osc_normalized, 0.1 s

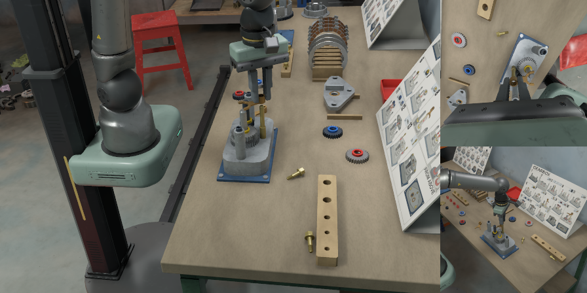R 427 -145 153, 0 0 -100, -88 -48 0, 17. Camera 550 -1071 638, -20 81 -55, 98 18 -9

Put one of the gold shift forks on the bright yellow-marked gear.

[-0.001, 0.000, -0.025, 0.000, 0.000, 0.000, 1.00]
